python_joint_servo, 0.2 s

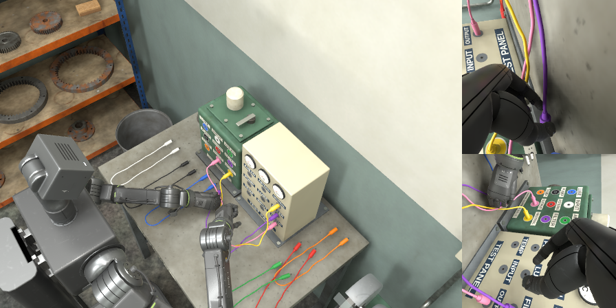R joints 27 56 -28 137 50 -64 -33, 469 -168 211, 65 -14 -74, 21 98 0, 9, tips 13 24 105, 13 54 105, 6 36 62, -9 33 56, -18 33 50. L joints 12 17 -45 102 -12 -45 -27, 524 36 5, 73 31 -60, -39 92 0, 9, tips 12 -24 104, 13 -55 105, 5 -37 63, -8 -34 56, -18 -32 50. Torso joints 792. Base. Camera 74 -689 1464, 35 47 -81, 80 -60 -1
right.servo_j([0.471, 0.973, -0.491, 2.383, 0.880, -1.109, -0.583])
right.gripper.move(0.009)
right.move_thumb(0.013, 0.024, 0.105)
right.move_index(0.013, 0.054, 0.105)
right.move_middle(0.006, 0.036, 0.062)
right.move_ring(-0.009, 0.033, 0.056)
right.move_little(-0.018, 0.033, 0.050)
left.servo_j([0.214, 0.295, -0.781, 1.775, -0.217, -0.777, -0.475])
left.gripper.move(0.009)
left.move_thumb(0.012, -0.024, 0.104)
left.move_index(0.013, -0.055, 0.105)
left.move_middle(0.005, -0.037, 0.063)
left.move_ring(-0.008, -0.034, 0.056)
left.move_little(-0.018, -0.032, 0.050)
torso.move(0.792)
base.move(0.000, 0.000, 0.000)

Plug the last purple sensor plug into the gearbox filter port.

right.gripper.move(0.008)
right.move_index(0.012, 0.054, 0.105)
right.move_middle(0.005, 0.036, 0.062)
right.move_little(-0.017, 0.033, 0.050)
left.servo_j([0.215, 0.294, -0.781, 1.773, -0.217, -0.776, -0.475])
left.gripper.move(0.008)
left.move_thumb(0.012, -0.026, 0.104)
left.move_index(0.013, -0.052, 0.105)
left.move_ring(-0.008, -0.034, 0.055)
left.move_little(-0.018, -0.033, 0.050)
